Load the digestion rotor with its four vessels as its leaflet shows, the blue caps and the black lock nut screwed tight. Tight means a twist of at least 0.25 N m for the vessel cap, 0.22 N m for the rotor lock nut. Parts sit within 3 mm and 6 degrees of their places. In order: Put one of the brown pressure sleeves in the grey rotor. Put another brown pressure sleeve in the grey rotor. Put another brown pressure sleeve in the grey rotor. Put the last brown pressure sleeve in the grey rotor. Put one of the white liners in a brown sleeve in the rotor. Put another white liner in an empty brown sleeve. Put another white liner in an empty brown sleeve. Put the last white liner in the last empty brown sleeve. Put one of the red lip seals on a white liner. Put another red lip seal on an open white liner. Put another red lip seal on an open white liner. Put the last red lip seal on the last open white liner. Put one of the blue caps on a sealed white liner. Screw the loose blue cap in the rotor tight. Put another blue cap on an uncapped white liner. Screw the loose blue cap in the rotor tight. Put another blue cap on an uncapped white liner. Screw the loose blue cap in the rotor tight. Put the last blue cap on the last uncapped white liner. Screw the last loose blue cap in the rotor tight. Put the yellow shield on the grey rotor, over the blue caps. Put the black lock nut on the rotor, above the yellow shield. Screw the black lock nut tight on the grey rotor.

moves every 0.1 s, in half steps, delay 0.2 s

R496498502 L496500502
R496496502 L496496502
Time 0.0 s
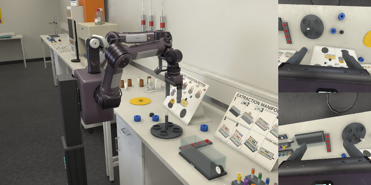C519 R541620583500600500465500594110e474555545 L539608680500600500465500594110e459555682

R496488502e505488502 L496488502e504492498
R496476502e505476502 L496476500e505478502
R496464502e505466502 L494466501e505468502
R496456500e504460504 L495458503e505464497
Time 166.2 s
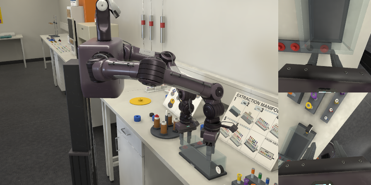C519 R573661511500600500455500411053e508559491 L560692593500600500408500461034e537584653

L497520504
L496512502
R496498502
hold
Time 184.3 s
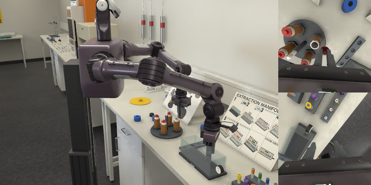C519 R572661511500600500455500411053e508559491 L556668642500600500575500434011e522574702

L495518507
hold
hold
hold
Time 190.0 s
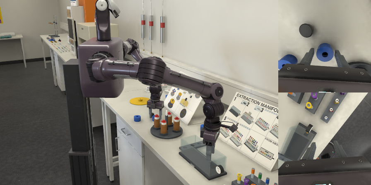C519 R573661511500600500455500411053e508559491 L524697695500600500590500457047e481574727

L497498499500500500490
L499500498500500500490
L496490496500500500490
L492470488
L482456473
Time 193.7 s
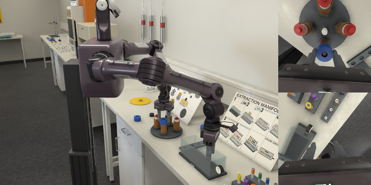C519 R573661511500600500455500411053e508559491 L534676635500600500590500457046e523574700

L498502501500522500500
L498502501500548500500
L498502501500574500500e508486494
L497502499500596500500
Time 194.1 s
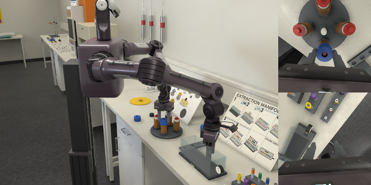C519 R573661511500600500455500411053e508559491 L534676635500600500585500447046e523573700

L497502499500606500500
L497502499500606500500e511482490
L497502499500606500500
L496502500500606500500
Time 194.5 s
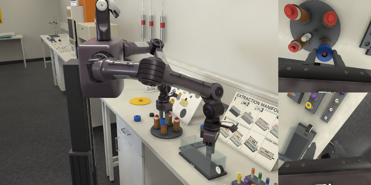C519 R573661511500600500455500411053e508559491 L534676635500600500520500402046e525570698

L496502502498608501500e508482489
L496502502498608501500
L496502500500608500500e504502496
L496502500500606500500
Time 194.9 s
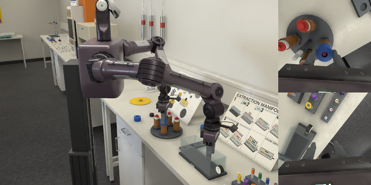C519 R573661511500600500455500411053e508559491 L534676635500600500452500412046e526565696

L496502502500606500500e502504499
L496502502500608500500e502506499
L496502502500608500500
L496502502500606500500e504506498
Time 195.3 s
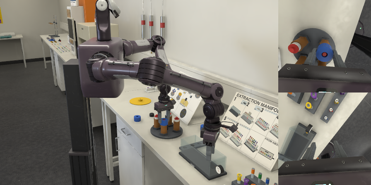C519 R573661511500600500455500411053e508559491 L534676635500600500401500484046e526566697

L496502502500606500500
L496502502500604500500
L496502502500586500500
L496502502500562500500
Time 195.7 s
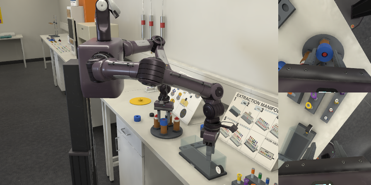C519 R573661511500600500455500411053e508559491 L534676635500600500419500559046e526565696

L496502502500534500500
hold
hold
L498498501
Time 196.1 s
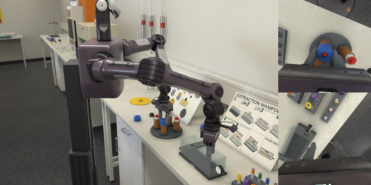C519 R573661511500600500455500411053e508559491 L534676635500600500439500579046e527564695

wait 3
L498500501500500500514
L498500501500500500511
hold
hold
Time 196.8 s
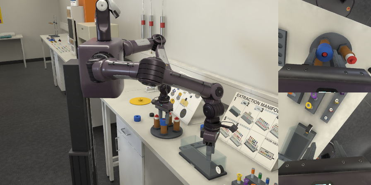C519 R573661511500600500455500411053e508559491 L534676635499600500439500579046e527564695

L496498502500498500500
L496500502500482500500
L498500501500458500500
L498500501502428499500
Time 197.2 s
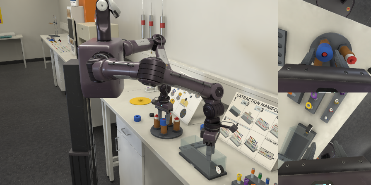C519 R573661511500600500455500411053e508559491 L534676635499600500435500576057e526564696

L496500502502404499500
L498500501499394498500
L498498501499390498500e495516507
L498498501500388500500
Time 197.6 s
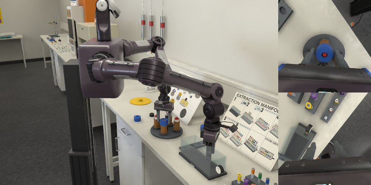C519 R573661511500600500455500411053e508559491 L534677635500600500402500520057e525568698

L498498501500390500500
L498500501500390500500
L498500501500390500500e497512504
L498500501500390500500
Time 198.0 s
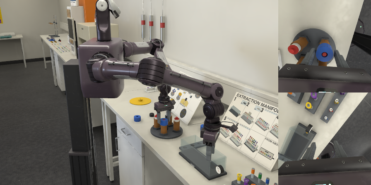C519 R573661511500600500455500411053e508559491 L534676635500600500427500432057e524572699

L498498501500390500500
L496498502500390500500
L497498499499390498500
L497500499502390499500e500514500
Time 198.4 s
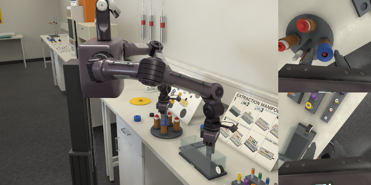C519 R573661511500600500455500411053e508559491 L534676635500600500491500400057e522576701

L498500501500392500500
L498500501500392500500
L496498502500390500500e498512496
L496498502500388500500
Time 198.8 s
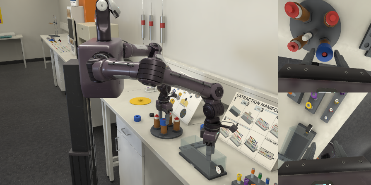C519 R573661511500600500455500411053e508559491 L534676635500600500568500426057e521579702

L498498501500390500500
L498500501500390500500
L498500501500390500500e500510496
L498500501500390500500
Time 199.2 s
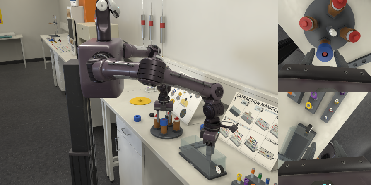C519 R573661511500600500455500411053e508559491 L534676635500600500600500501057e519582703

L497498499500390500500e504498496
L497498499500390500500e506494495
L497498499500392500500
L496500502500408500500
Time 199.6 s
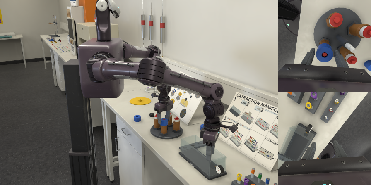C519 R573661511500600500455500411053e508559491 L534676635500600500566500575057e520582702

L498500501500432500460e500504500
L498500501500462500460
L498498501500486500460
L496498502500498500460
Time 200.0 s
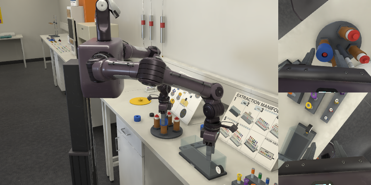C519 R573661511500600500455500411053e508559491 L534676635500600500518500598048e519583703

L496498502500502500490
L498498501500520500490
L498498501500544500490
L498500501500572500500
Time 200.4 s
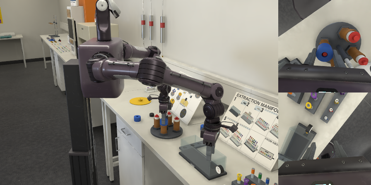C519 R573661511500600500455500411053e508559491 L534676635500600500524500597047e519583703

L498500501500596500500
L498500501500608500500e510486493
L498500501500612500500
L498500501500612500500
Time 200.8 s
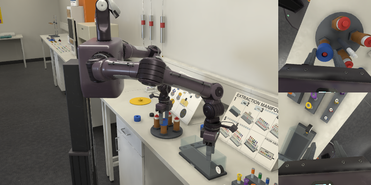C519 R573661511500600500455500411053e508559491 L534677635500600500579500562047e520581702

L496500502500612500500e508486494
L496500502499612498500
L498500501500612500500
L498500501500612500500e511482490
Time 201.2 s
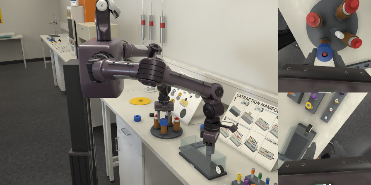C519 R573661511500600500455500411053e508559491 L534677635500600500598500481047e521579702

L498500501500612500500
L498500501500612500500
L498500501500612500500
L498500501500612500500e509484491
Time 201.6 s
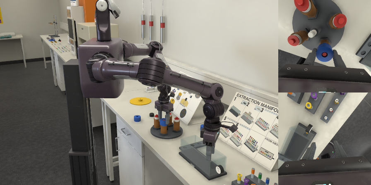C519 R573661511500600500455500411053e508559491 L534677635500600500551500414047e523575700

L498500501499612498500
L498500501500612500500
L498500501500612500500e511480490
L498500501500612500500
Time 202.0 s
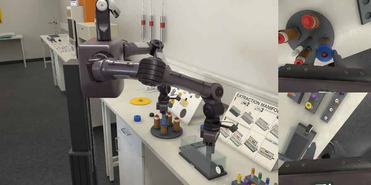C519 R573661511500600500455500411053e508559491 L534677635500600500469500405047e524572699

L498500501500610500500
L498500501500610500500e509478487
L498500501500612500500
L498500501500612500500e503498496
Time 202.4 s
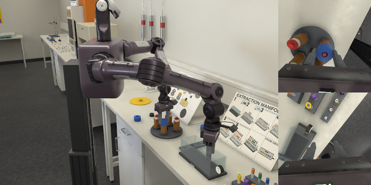C519 R573661511500600500455500411053e508559491 L534677635500600500408500460047e526567697

L498500501500612500500
L498500501500612500500
Re505500506 L498500501500610500500e502502499
L498500501500592500500
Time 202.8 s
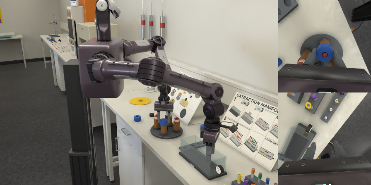C519 R573661511500600500455500411053e508559491 L534677635500600500410500543047e527565695

L498500501500568500514
L498498501500540500510
hold
hold
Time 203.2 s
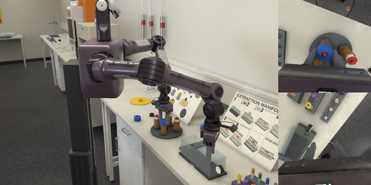C519 R573661511500600500455500411053e508559491 L534677635500600500444500583047e527565695

hold
L496500502
hold
hold
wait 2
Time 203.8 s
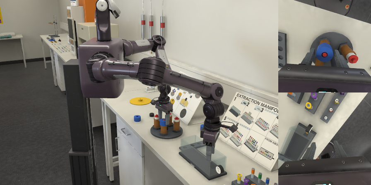C519 R573661511500600500455500411053e508559491 L534677635500600500444500583057e527565695

L498498501500478500500
L498498501500450500500
L498500501499422498500
L498500501499400498500
L496498502500390500500
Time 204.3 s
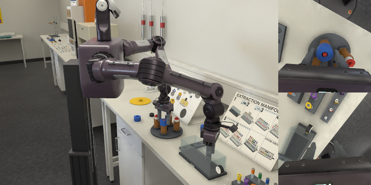C519 R573661511500600500455500411053e508559491 L534677635500600500419500559057e526568697

L498498501500388500500
L498500501500388500500e496514506
L498500501500388500500
L498500501500388500500
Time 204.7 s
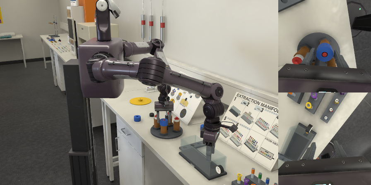C519 R573661511500600500455500411053e508559491 L534677635500600500405500468057e524572699

L497498499500390500500
L498498501500388500500e496514502
L498500501500388500500
L498500501502388499500
